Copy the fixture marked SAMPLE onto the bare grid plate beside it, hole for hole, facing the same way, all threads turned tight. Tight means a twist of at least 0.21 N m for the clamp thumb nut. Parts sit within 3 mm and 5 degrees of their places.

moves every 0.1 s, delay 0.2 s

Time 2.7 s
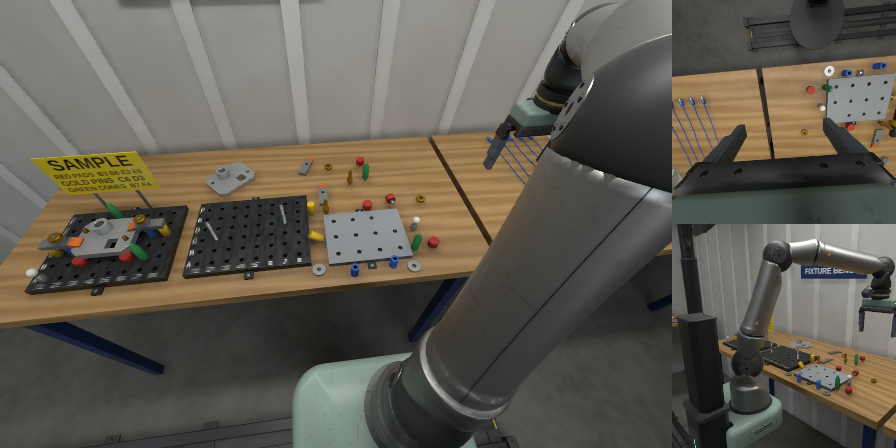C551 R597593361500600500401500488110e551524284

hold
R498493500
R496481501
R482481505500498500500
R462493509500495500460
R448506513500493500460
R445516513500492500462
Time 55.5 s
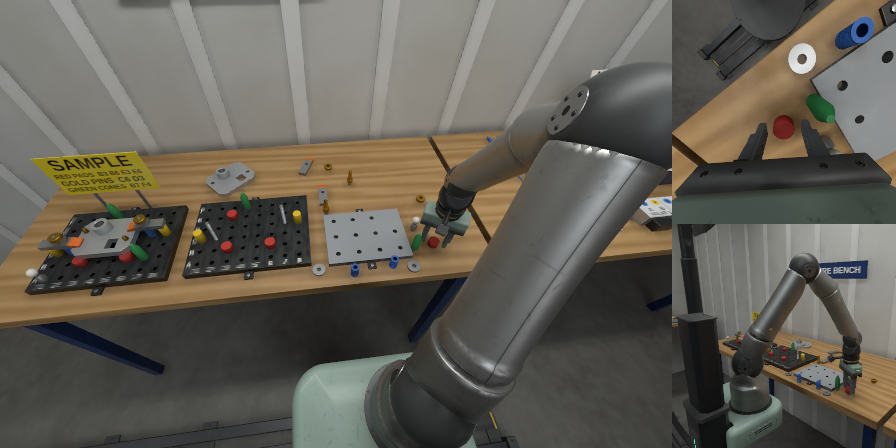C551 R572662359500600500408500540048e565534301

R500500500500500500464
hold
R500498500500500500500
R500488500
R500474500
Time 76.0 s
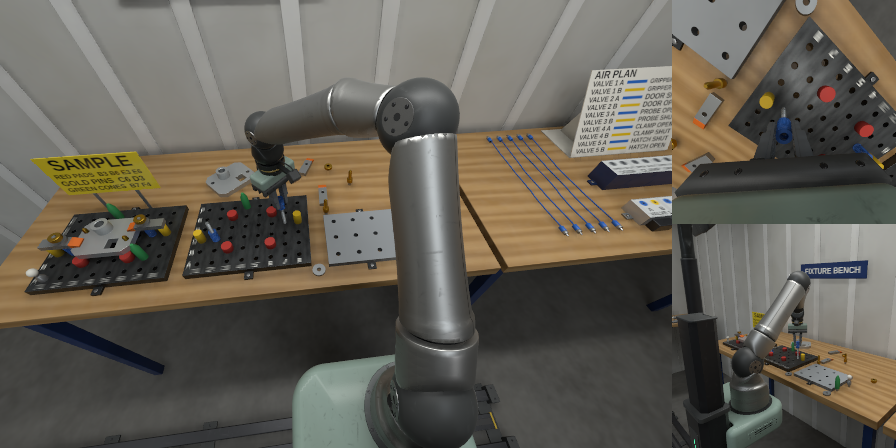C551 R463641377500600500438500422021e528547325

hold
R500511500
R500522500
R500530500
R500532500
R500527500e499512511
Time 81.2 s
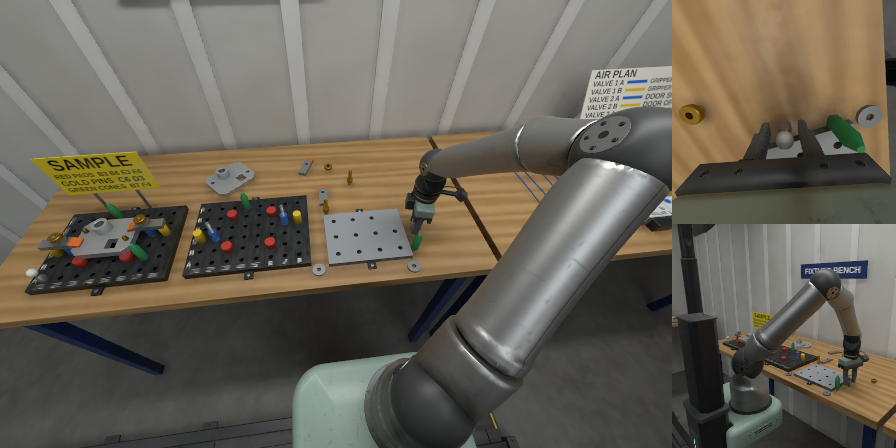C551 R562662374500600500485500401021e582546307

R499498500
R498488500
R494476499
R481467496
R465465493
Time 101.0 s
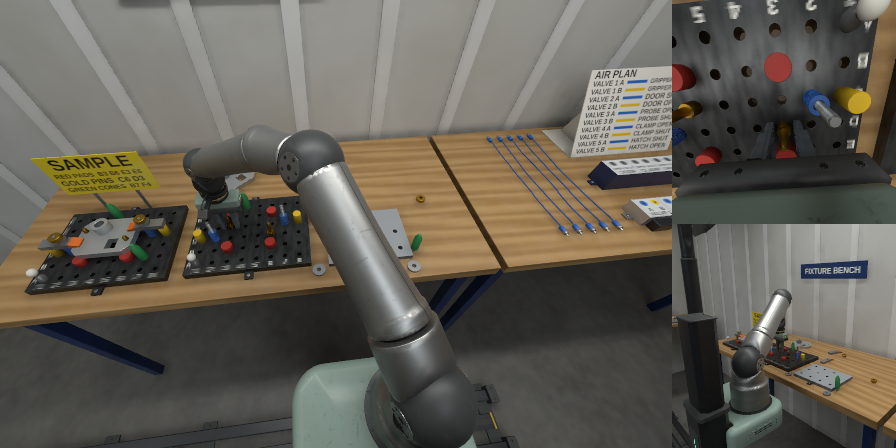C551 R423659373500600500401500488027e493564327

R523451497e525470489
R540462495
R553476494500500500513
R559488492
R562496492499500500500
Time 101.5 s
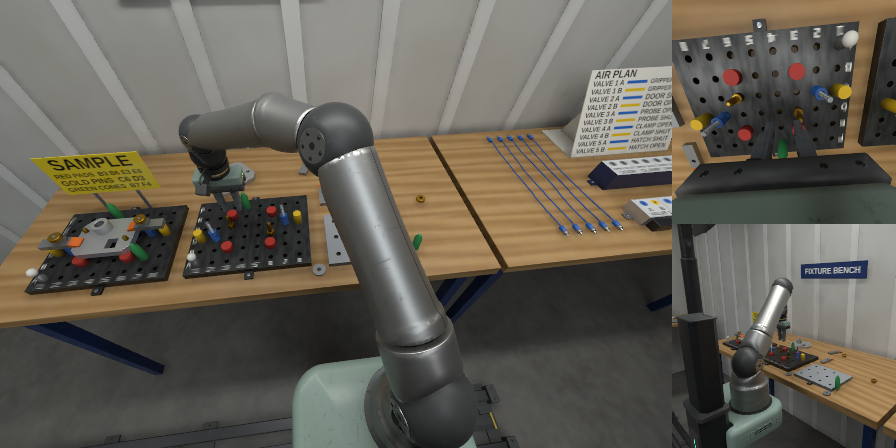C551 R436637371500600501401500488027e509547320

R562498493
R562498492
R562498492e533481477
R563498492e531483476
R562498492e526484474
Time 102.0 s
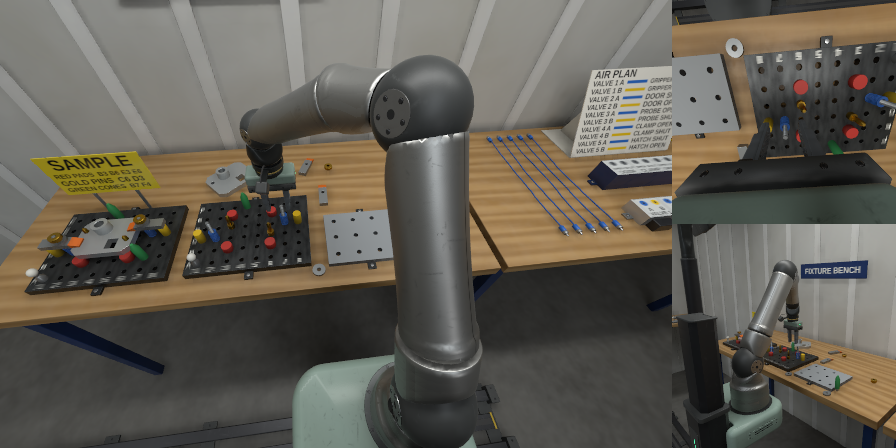C551 R471634367499600500401499488040e529533308

R561497492
R561497493
R562498493
R562498492
R562497492
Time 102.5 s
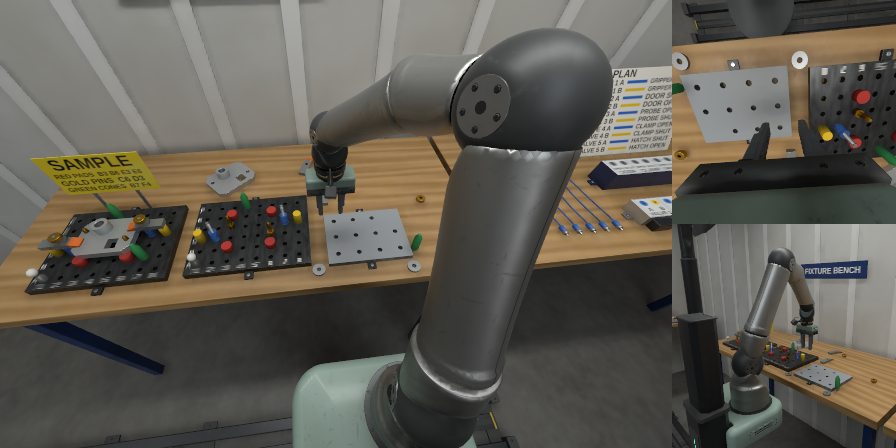C551 R505633363499600500401499488040e540525293

R562497492
R562498492
R561499493
R557507493
R550521493
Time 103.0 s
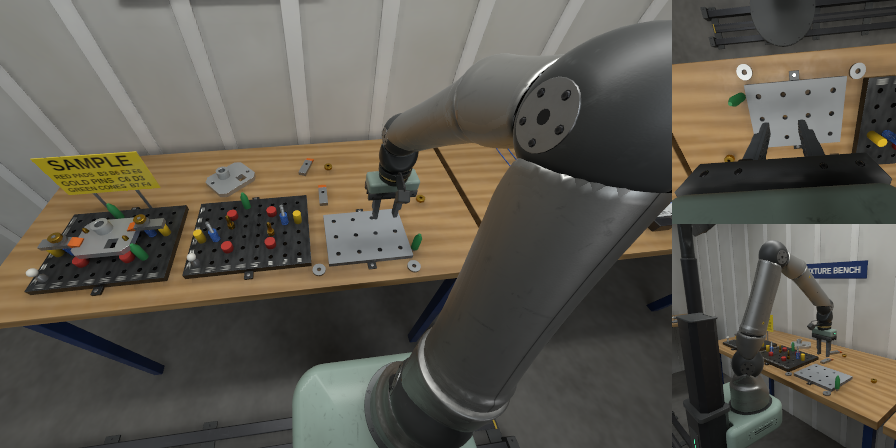C551 R543632358499600500401499488040e546522283

R535530496
R516529499e518508515
R504520499
R501509499
R500502500
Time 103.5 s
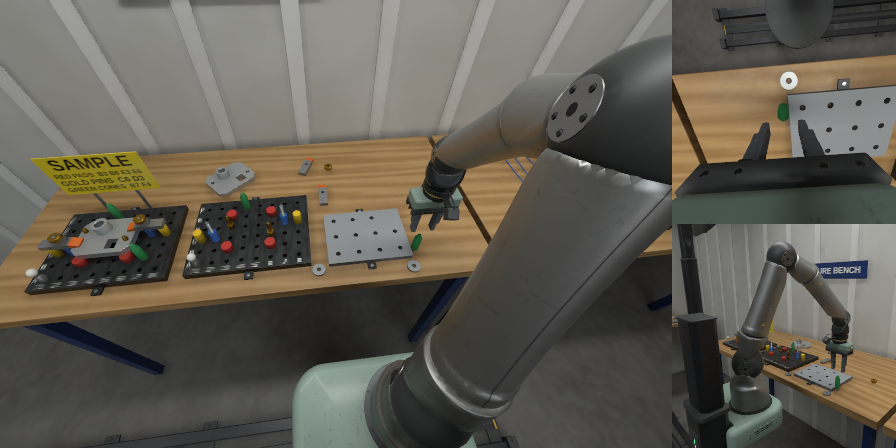C551 R559644356499600500401499488040e554526288

R500501501
hold
hold
hold
R499507500
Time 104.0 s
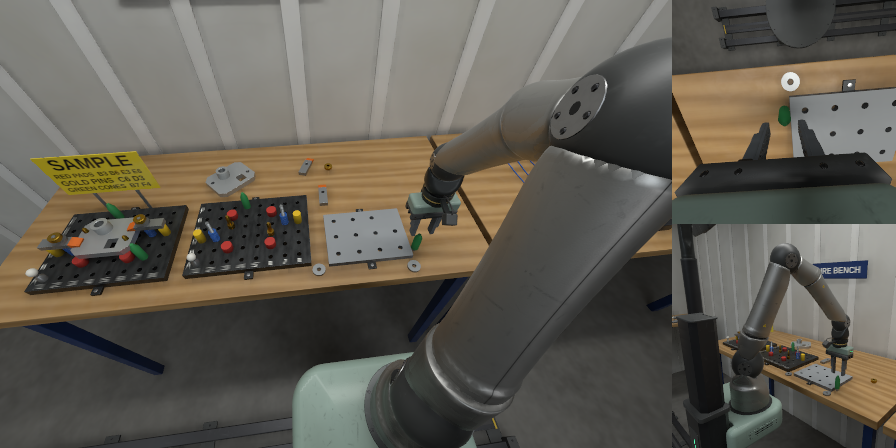C551 R559645356500600500401500488040e555526289

R499516500
R500523500
R500525500
R500522500
R500517500
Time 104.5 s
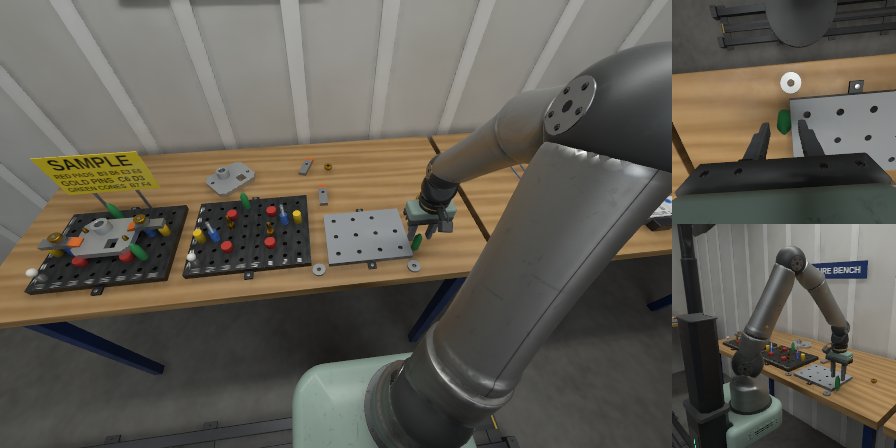C551 R559654356500600500401500488040e557529295

R500509500
R500503500500500500460
hold
R500500500
hold
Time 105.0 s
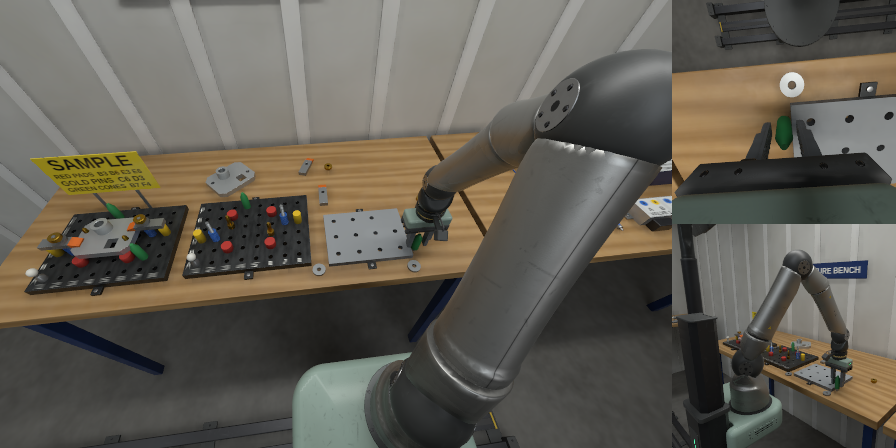C551 R559659356500600500401500488021e559531298

R500498500
R498487500
R493474500500502500500
R478465501500507500500
R461464502500513500500
R446476501500517500500
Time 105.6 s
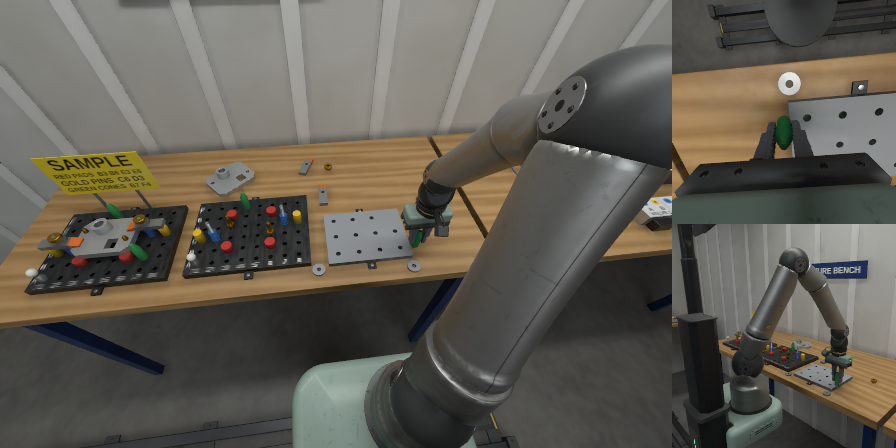C551 R556651356500600500400500491021e554527292

R439489501500520500500
R437495502500521500500
R436495501500521500500
R436496501500520501500
R436496502500520501500
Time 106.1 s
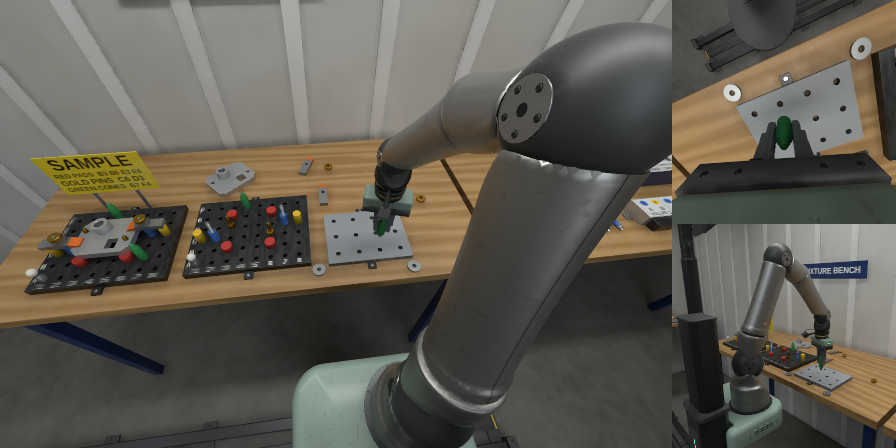C551 R525642357501600500404501526021e540524290

R436496501500521500500e483506515
R436496501500521500500
R436496502500521501500
R437498502500520501500
R443511501500519501500
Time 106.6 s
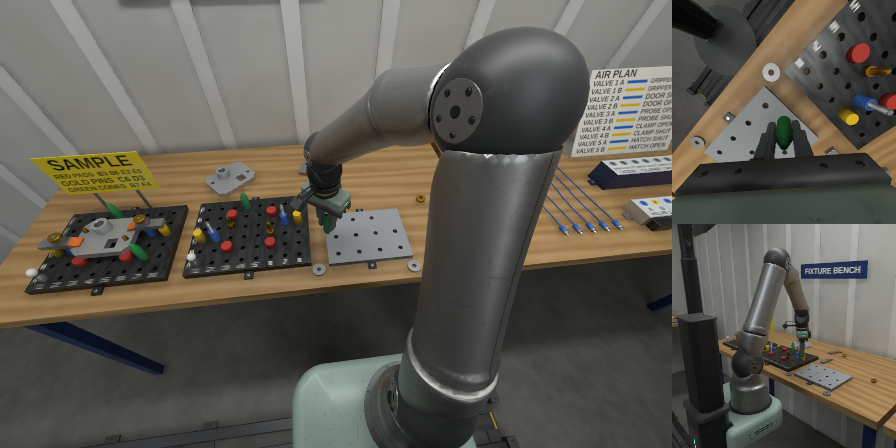C551 R489640357501600500421501562021e529528298

R453525501500516500500
R472528501501509500500
R490524500501503501500
R500514500
R501506501
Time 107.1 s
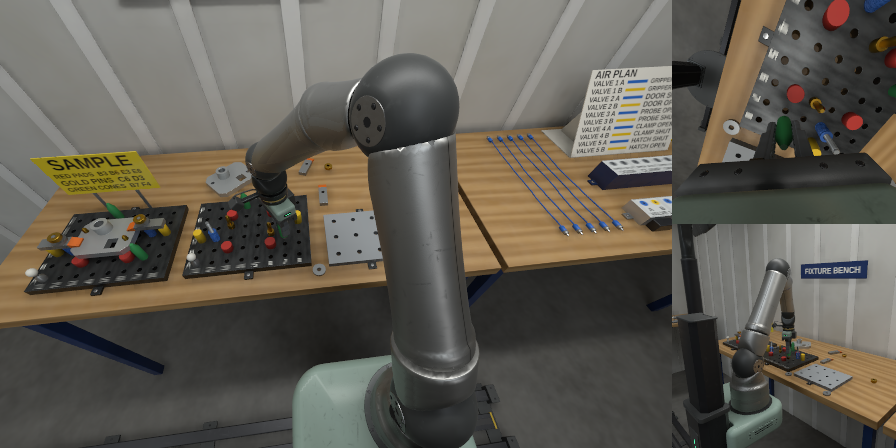C551 R465649358500600500440500580021e516536309

R500502500
hold
hold
hold
R501503500
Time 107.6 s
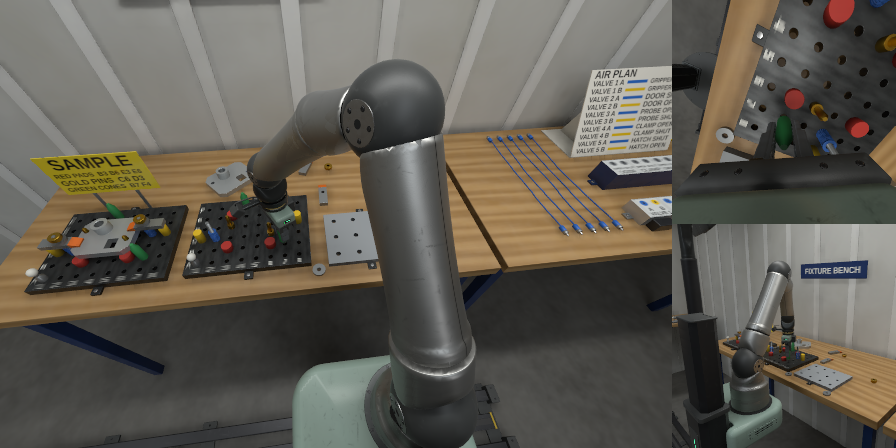C551 R465652358500600500440500580021e516536310

R501506499
R501507499
R500507500
R500509500
R500509500
R501505500
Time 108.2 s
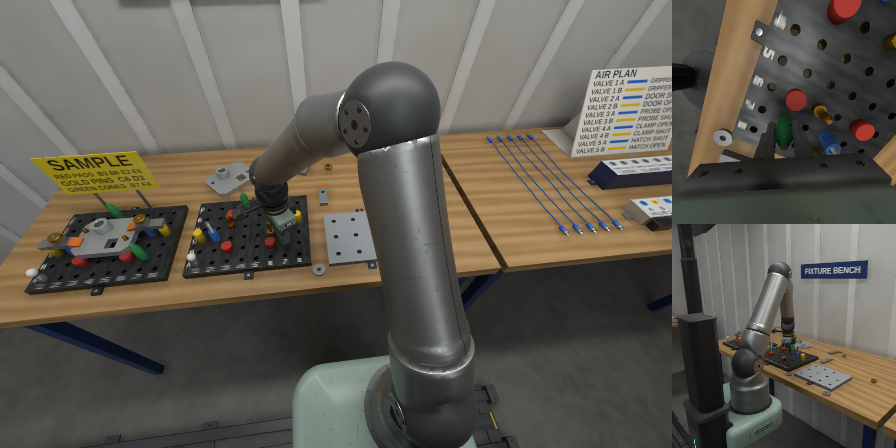C551 R465656358500600500440500580021e515538311

hold
hold
R500502500500500500510
R500502500500500500508
hold
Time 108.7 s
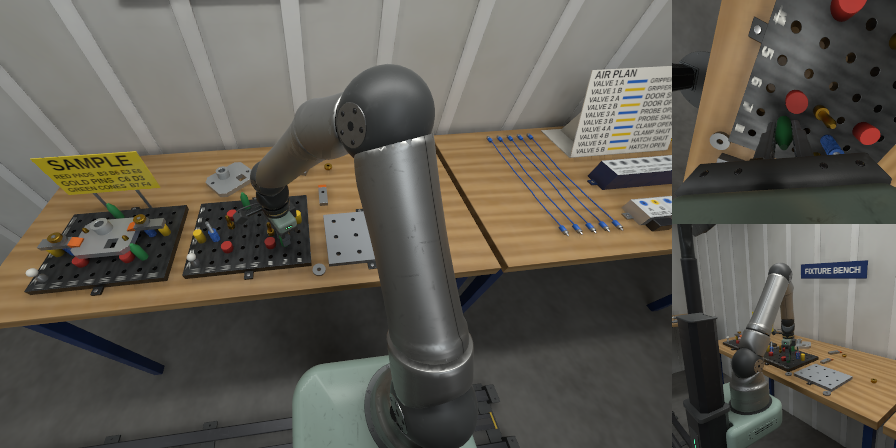C551 R465658358500600500440500580023e514538312

hold
R500493500
R500483500
R500470500
R500458500
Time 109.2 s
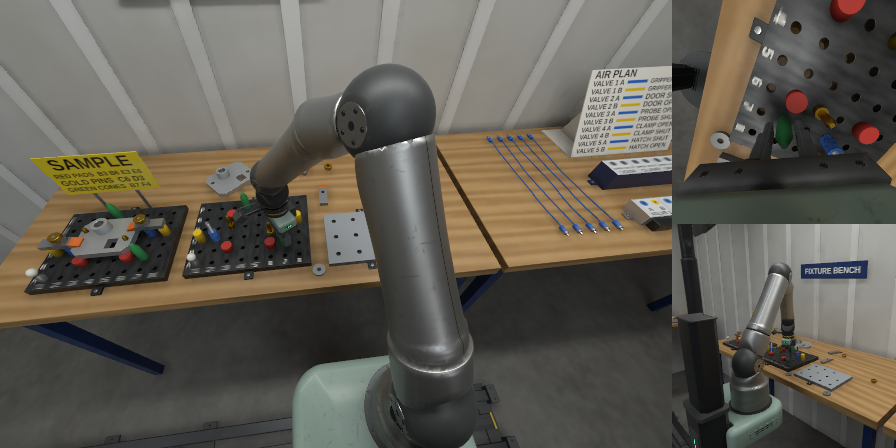C551 R465655358499600500440500580029e515537310

R500457500e512487483
R500466500
R501481500
R500492500
hold
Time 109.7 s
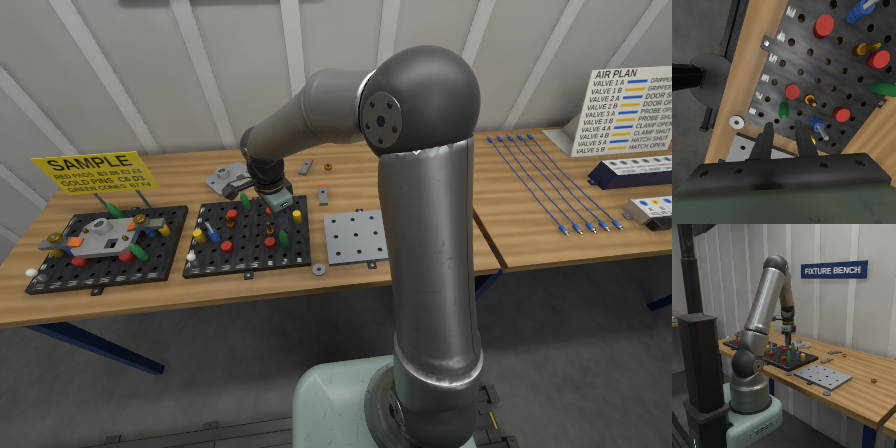C551 R465636358499600500440499580029e520531302

R500500500
hold
B500503500
B500514500
B500528500
B500541500
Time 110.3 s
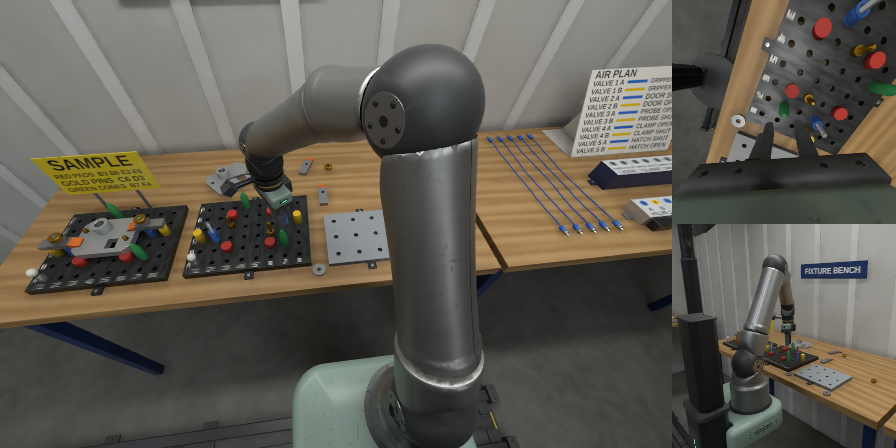C551 R465635358499600500440500580029e518531302

B500551499
B500557499
B500558500
B500556500
B500549499
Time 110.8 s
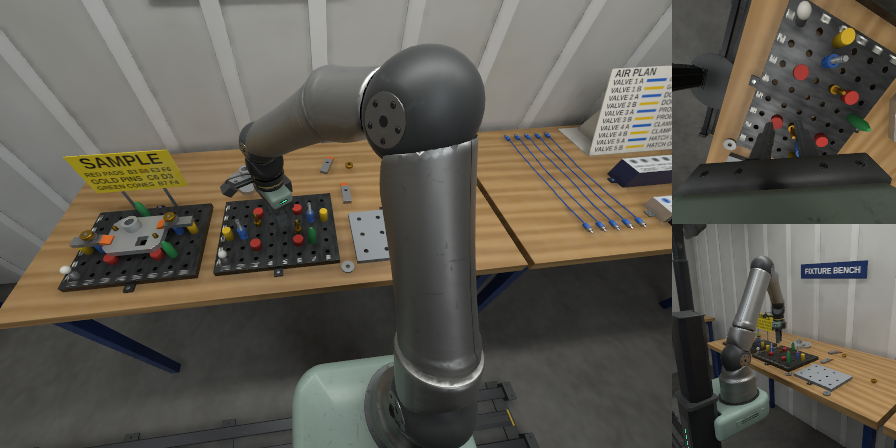C551 R465635358500600500440500580029e520531302

B500538499
B500525500
B500511500
hold
hold
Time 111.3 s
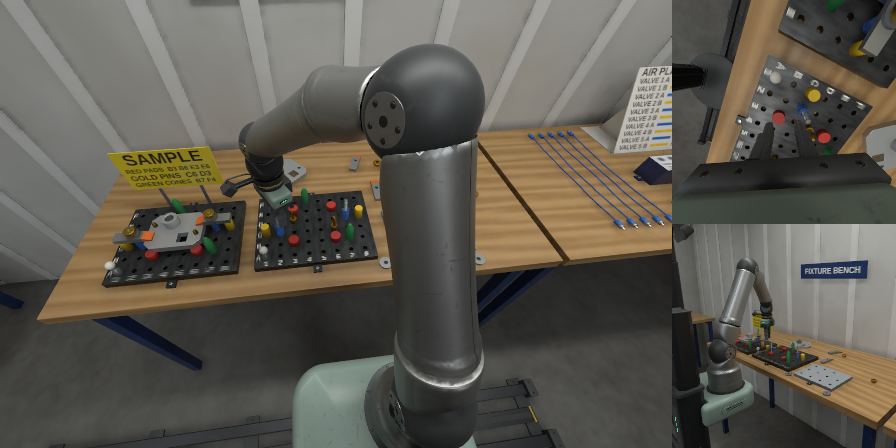C551 R466635358500600500440500580029e521531302

hold
hold
hold
R500489501
R499477505500499500500
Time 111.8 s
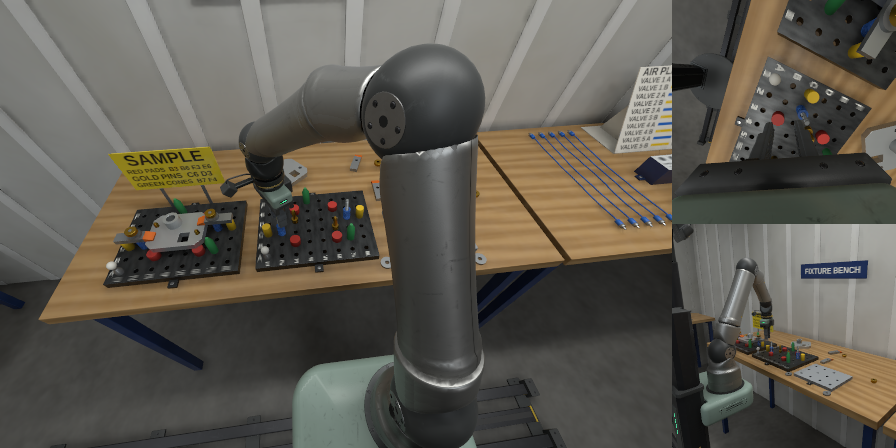C551 R465635358500600500440500580029e520531302

R496471520502494498500
R493472537504487496531
R490486549505483495500
R489501555506480494500
R488509559506479494500
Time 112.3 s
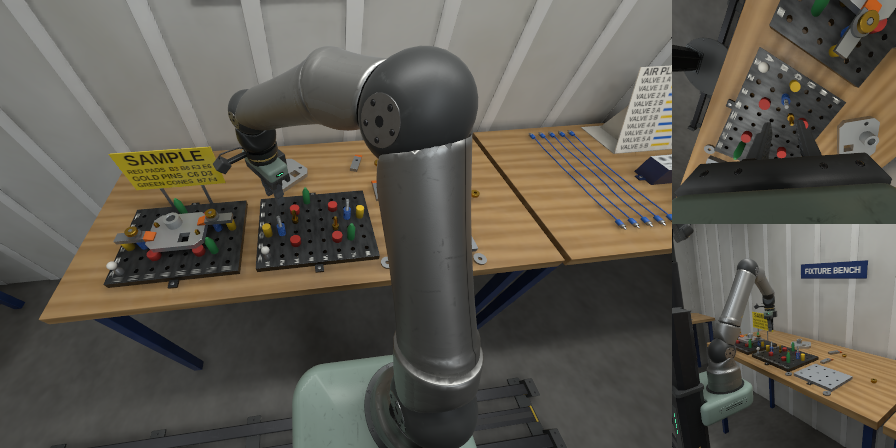C551 R462623373504600505428499569061e518534307

R488510560507480495500
R488511559508480496500
R487511559509479497500e488535531
R487510559509479498500
R487511560509480498500
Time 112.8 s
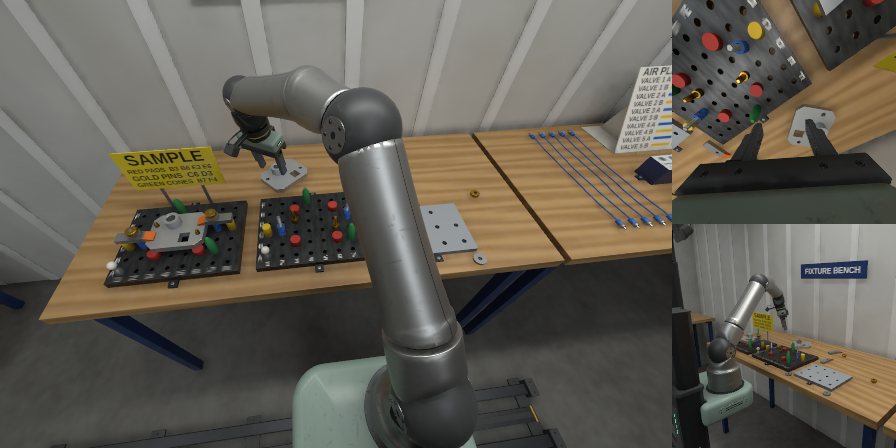C551 R456628405508598521406500535060e509552326

R485516558510478499500
R486524553510478499500
R491536541507485500500
R493544527503493500500
R496537514502498500500
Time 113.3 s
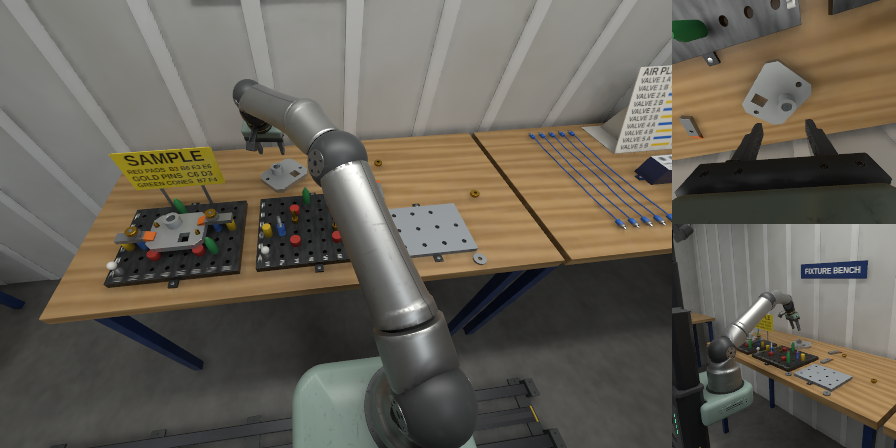C551 R450640434500593536400500500060e502577339

R497526504
R499513501
R500507501
R500503500
hold
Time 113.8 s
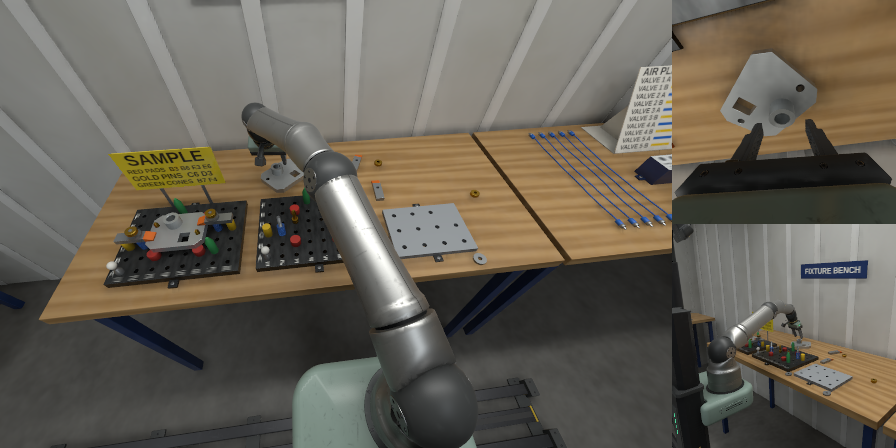C551 R448652437499593537400500498060e499585341

hold
R501508500
R502517501500499500500
R501520501
R500516500
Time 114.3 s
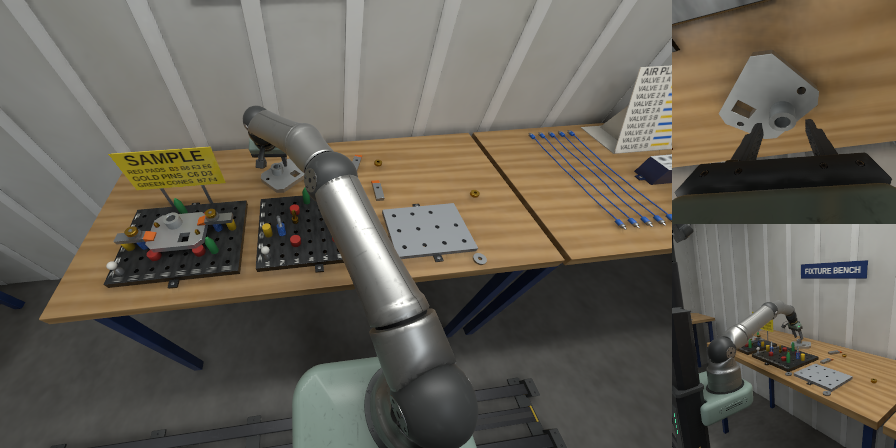C551 R449656438499593538400500497060e500586342

R500509500
R500504500500500500460
R500501500500500500460
R500500500500500500460
R500500500500500500490
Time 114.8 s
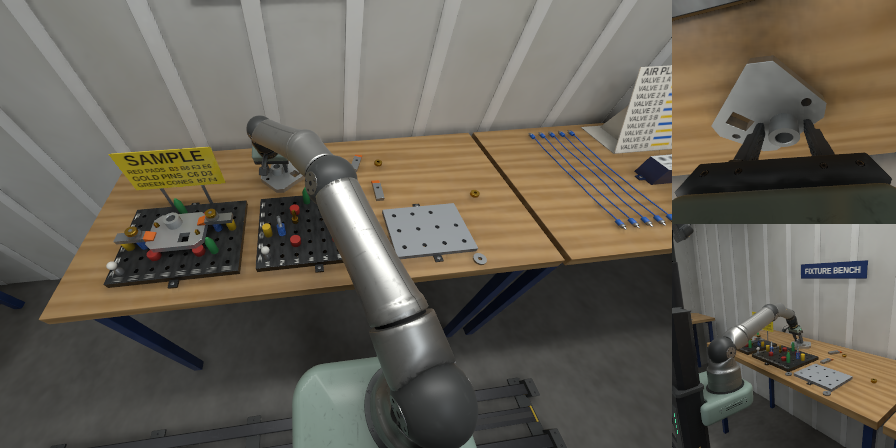C551 R449661438499593538400500497041e500588343

R500498500500500500490
R500488499500500500490
R501475498
R505457492500501500500
R510447482500503500500e517455488
R519452470501510500500e520443481
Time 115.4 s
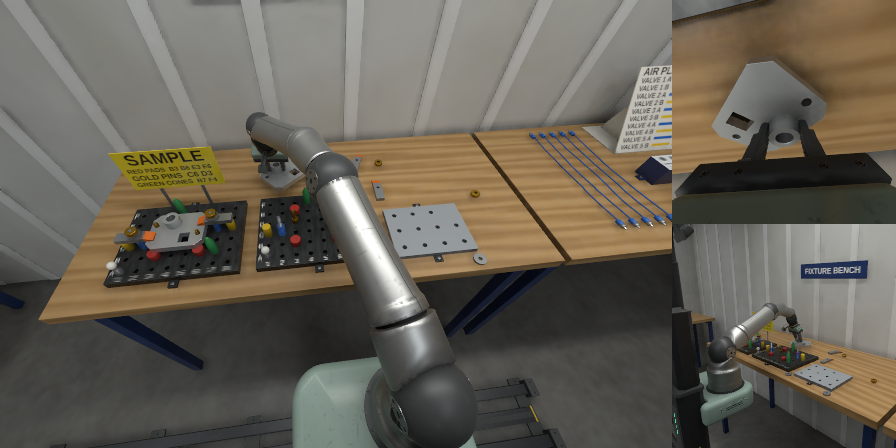C551 R450654437499593537400500497041e501582341

R526465460500517500500
R529476452500520499500
R530481450500519499500
R531484449500518499500
R532485449500519499500
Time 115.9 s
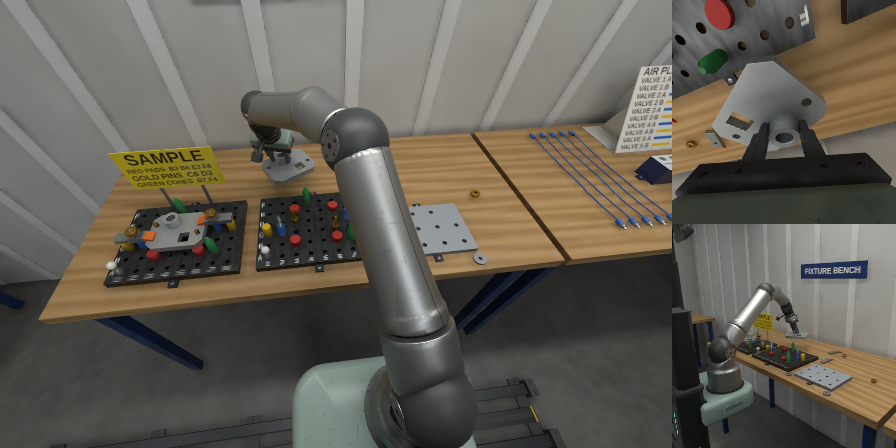C551 R462635417508593537403499523041e511551325

R531485448499519499500
R530488449499518499500
R527503455500517499500
R522518463500514499500e504490485
R512523478499508499500
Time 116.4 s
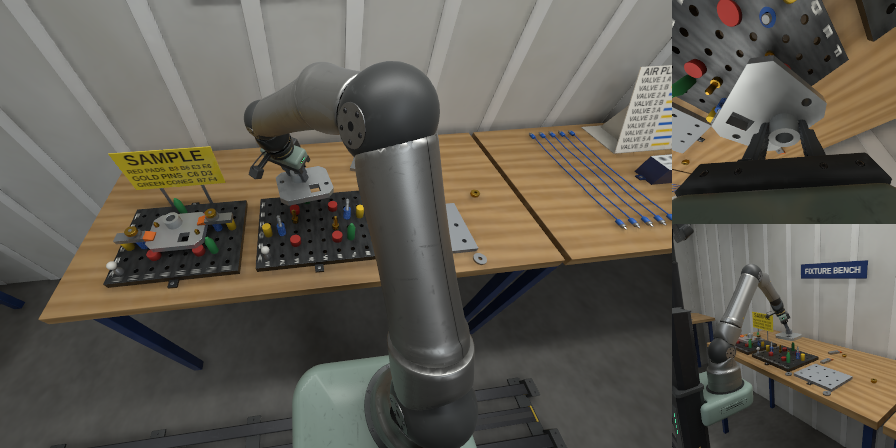C551 R478630389520593532417499555041e516534305

R505519492
R501512498
R500504499
R499499499
hold
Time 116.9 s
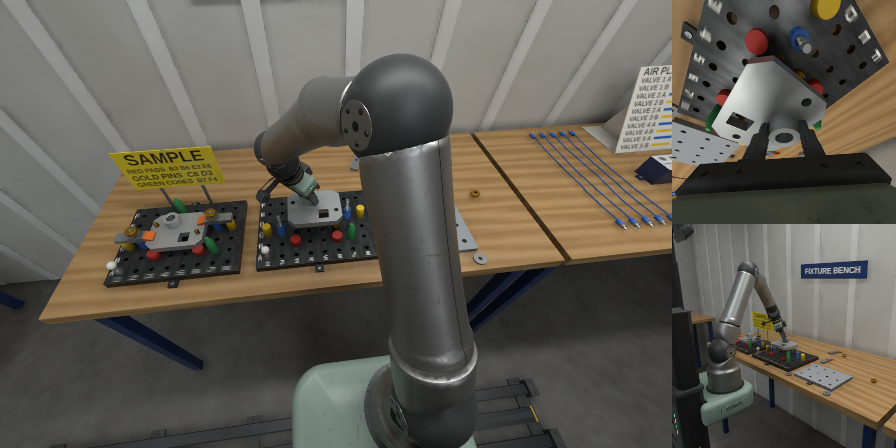C551 R483640381523593529423500564041e515534305

hold
hold
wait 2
R501498499
hold
R501497499
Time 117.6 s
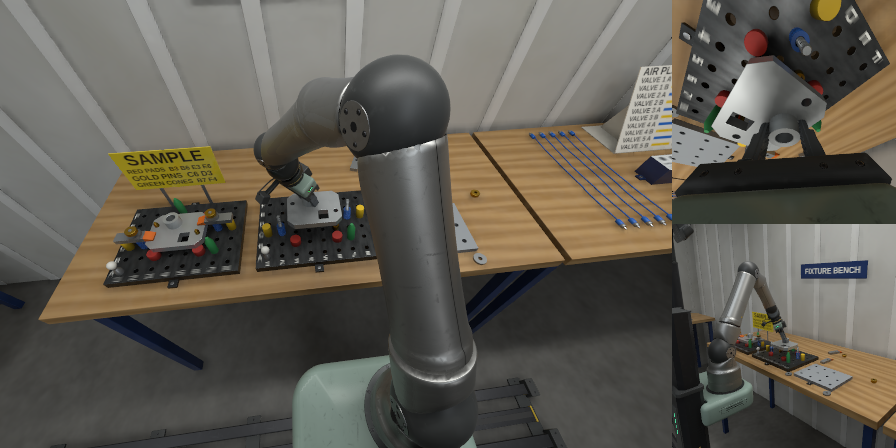C551 R483640381523593529423500564041e515534306

hold
hold
hold
R499502499
R498507498
R499512498
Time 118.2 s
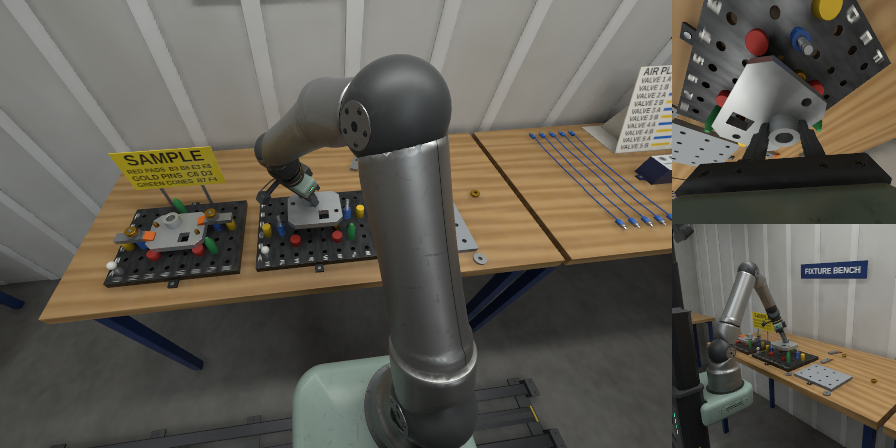C551 R483640381523593529423499564041e515534306

R500514499500499499500
R500515499
R500513499
R500507499
hold
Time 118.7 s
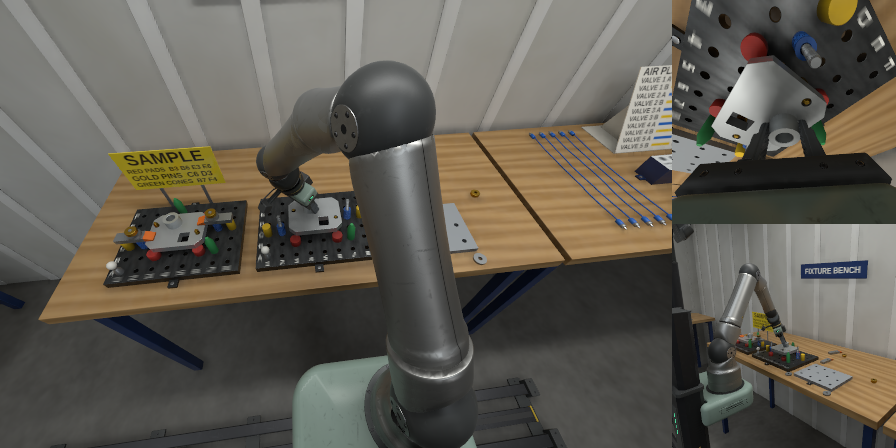C551 R483649380523593529422500563041e512537309

hold
hold
R500500500500500500510
R500500500500500500508
hold
hold
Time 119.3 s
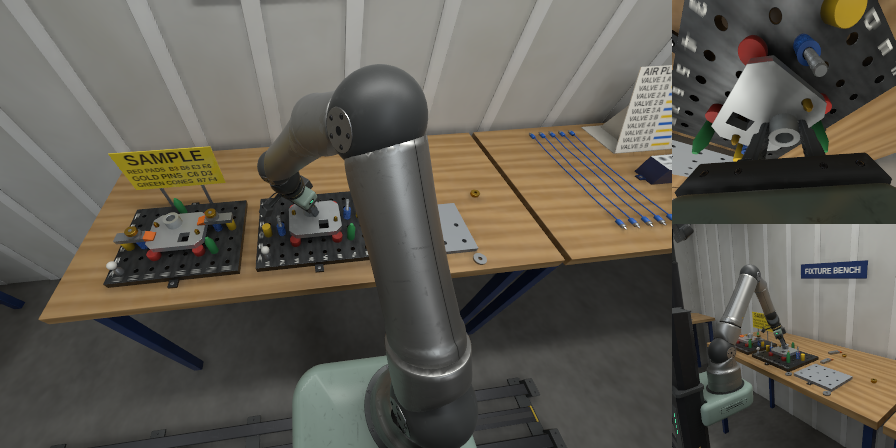C551 R483650381524593529422500563048e512537310

R501495500
R501484501
R505474510500499501500
R512469523499497501500
R520476536498494501497
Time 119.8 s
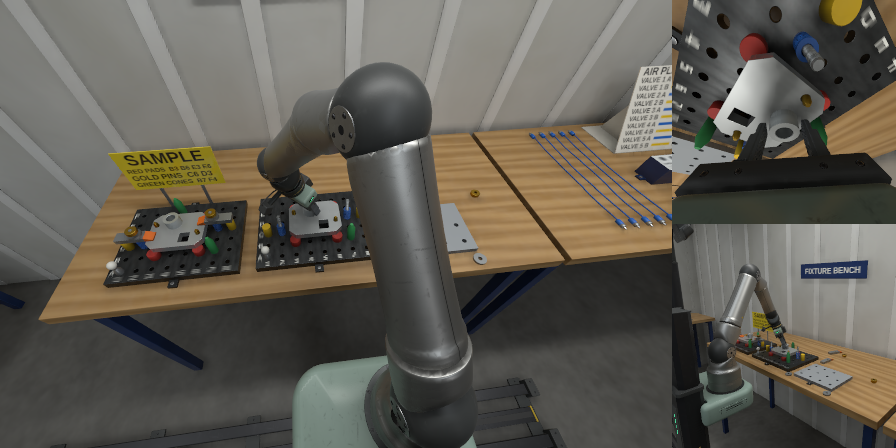C551 R484644383523593530422499562049e515535308

R524490545498492501500
R526501550498492501500
R526506551498491501500
R527506551498491501500e521524533
R527506551498492501500
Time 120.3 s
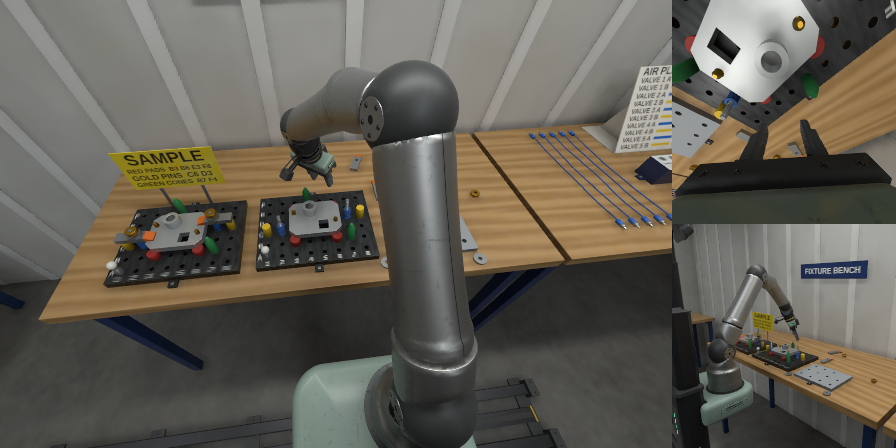C551 R497639407517594528414501551046e523542319

R527507551499492501500
R526507551499491502500
R527507551498491502500
R527508550498492501500
R523516545499493500500
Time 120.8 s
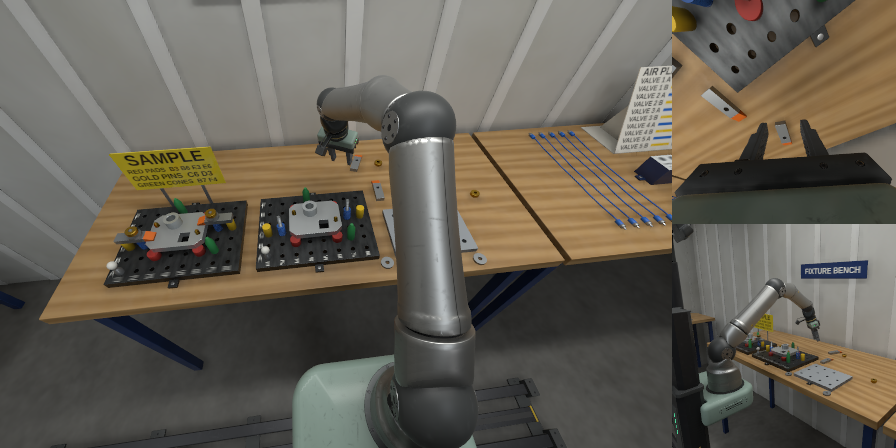C551 R510642432511596526407500537046e533561337

R519529536499494500500
R513534524500496500500
R505528511501498500500
R500517503
R499509501
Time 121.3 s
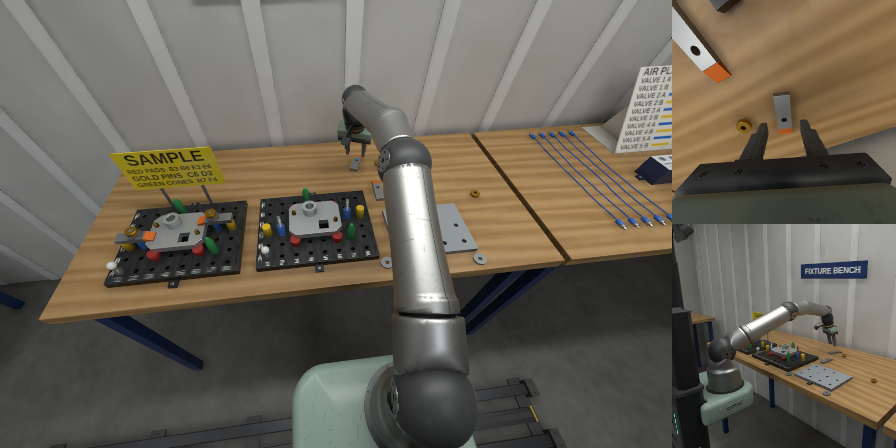C551 R521656452507597525404500527046e534586349

hold
R500500500
hold
hold
hold
R501507502
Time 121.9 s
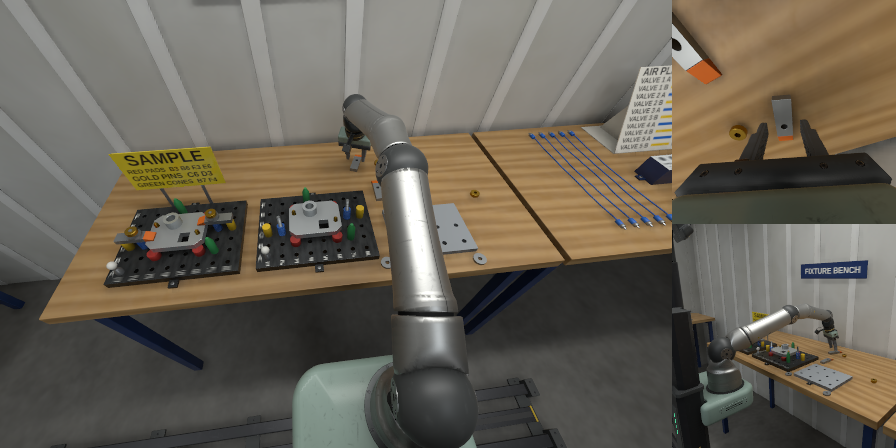C551 R521658452507597525404500527046e534587350

R501514503
R501516502499501501500
R500513501
R500508501500500500500
R500504500500500500460
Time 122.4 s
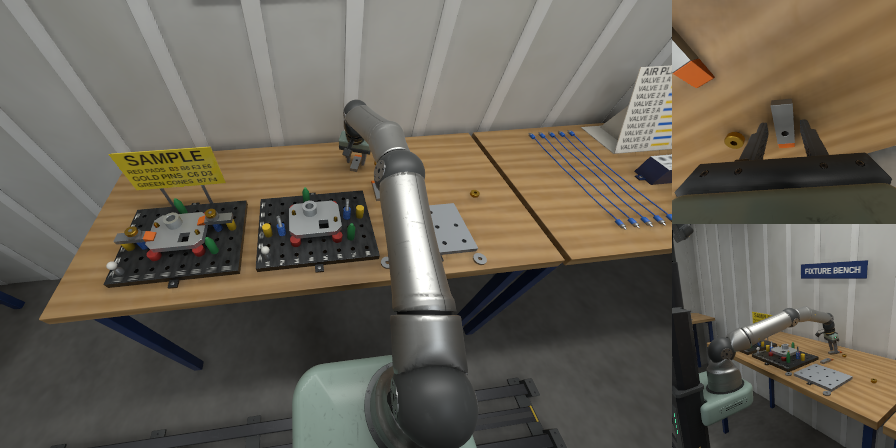C551 R521665453506597524404500527046e534592351

R500501500500500500460
R500500500500500500469
hold
R500498500
R499487498
R496474495
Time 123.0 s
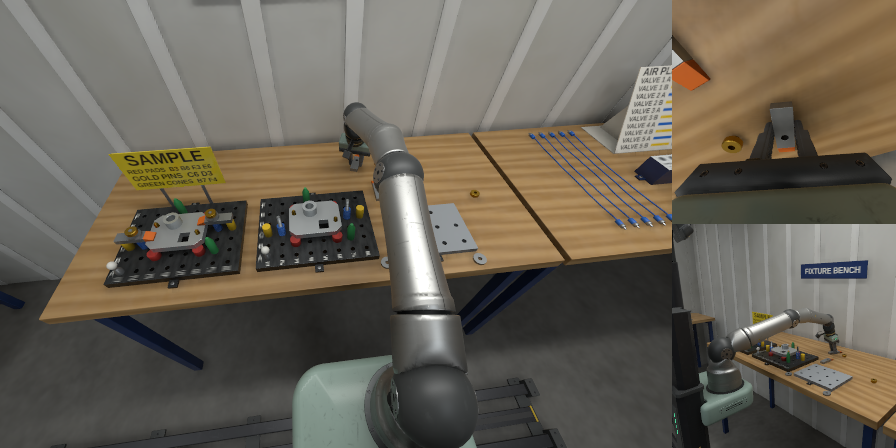C551 R521665453507597524404500527028e534592351

R489462485501505500500
R480459472500512500500e497449481
R471466460500516500500e491447477
R466479454500519500500e484451474
R464485450499520500500e480458473
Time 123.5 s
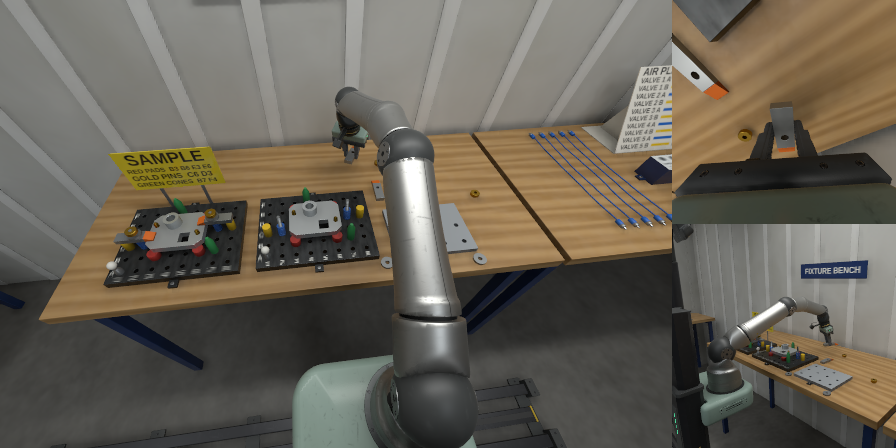C551 R512648441510597524409499542028e532571343

R464486449499520500500e478464473
R464487449500520500500e477469474
R464487450500520500500
R464487450499520500500
R463487449499520500500
